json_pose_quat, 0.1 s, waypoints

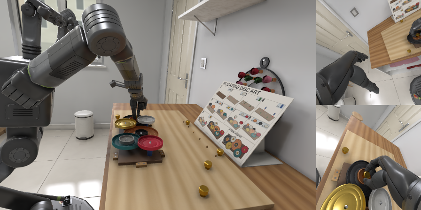R 454 -105 71, -1 0 -100, 58 82 0, 18, tips 14 31 124, 24 64 125, 6 63 125, -10 43 56, -22 42 51. L 281 248 348, 0 0 -100, -100 0 0, 96, tips 15 12 123, 21 -106 124, 4 -106 125, -13 -107 122, -28 -104 102. Base. Camera 158 -883 372, 46 84 -27, 89 -46 7
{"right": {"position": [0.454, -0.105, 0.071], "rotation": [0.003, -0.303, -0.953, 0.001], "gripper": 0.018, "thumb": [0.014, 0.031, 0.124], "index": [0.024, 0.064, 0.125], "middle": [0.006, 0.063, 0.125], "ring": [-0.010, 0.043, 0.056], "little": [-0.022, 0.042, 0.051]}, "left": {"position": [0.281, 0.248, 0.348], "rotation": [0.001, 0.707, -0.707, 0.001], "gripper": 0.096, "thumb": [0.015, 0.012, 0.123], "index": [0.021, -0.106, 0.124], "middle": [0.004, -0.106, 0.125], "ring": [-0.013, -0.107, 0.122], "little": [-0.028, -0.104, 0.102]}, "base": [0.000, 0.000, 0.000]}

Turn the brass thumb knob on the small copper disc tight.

{"right": {"position": [0.452, -0.104, 0.071], "rotation": [0.001, -0.453, -0.891, 0.003], "gripper": 0.004, "thumb": [0.018, 0.051, 0.118], "index": [0.022, 0.055, 0.122], "middle": [0.006, 0.054, 0.122], "ring": [-0.010, 0.042, 0.056]}, "left": {"position": [0.281, 0.249, 0.348], "rotation": [0.000, 0.707, -0.707, 0.000]}}
